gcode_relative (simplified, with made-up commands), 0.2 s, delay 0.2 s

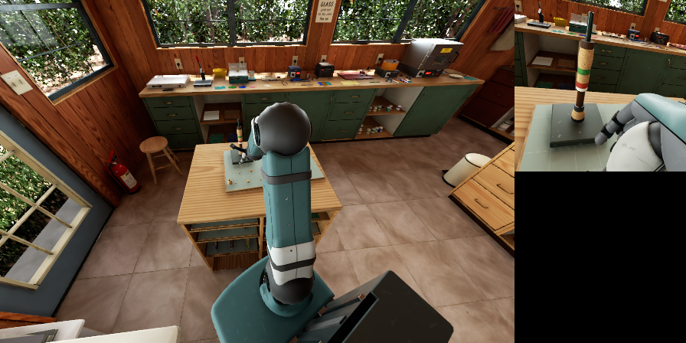R 604 -189 138, 41 27 -87, 56 -83 1, 24, tips 15 20 125, 15 74 125, 6 44 74. Base. Camera 7 127 723, 58 -39 -71, -56 -83 0

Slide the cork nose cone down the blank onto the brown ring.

G91 G1 X-12.6 Y22.6 Z-22.8 A0.0 B0.2 C2.0 S23.9
